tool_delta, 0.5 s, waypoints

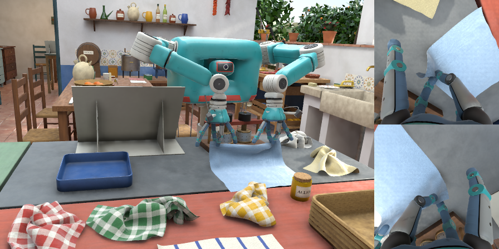R 123 365 1103, 2 100 -9, -35 9 93, 0, tips 0 -7 124, 76 0 122, 0 6 127, -75 0 122. L 340 363 1151, 3 99 -15, 35 -16 -92, 0, tips 0 4 125, 85 0 118, 0 -6 122, -83 0 119. Base. Camera 452, 1 26 96, 100 -4 0

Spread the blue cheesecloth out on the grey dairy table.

R494549537493499500500t500532473i500500500m500455453r500500500 L507448534511502500501t500467471i501500500m500538462r499500498 B500500500
